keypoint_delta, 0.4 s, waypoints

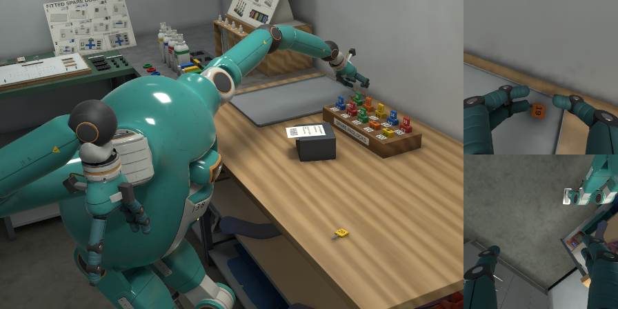R -237 564 800, 0 100 0, 36 0 93, 126, tips 0 -75 146, 12 74 147, -12 74 147. L 418 766 2041, 55 73 42, 64 -4 -77, 31, tips 0 25 130, 12 -23 131, -12 -24 131. Base. Camera 818, -3 45 89, 100 8 0

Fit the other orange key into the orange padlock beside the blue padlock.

R500500500 L504505495502500496496500503t500500500i500501500m500500500 B500500500
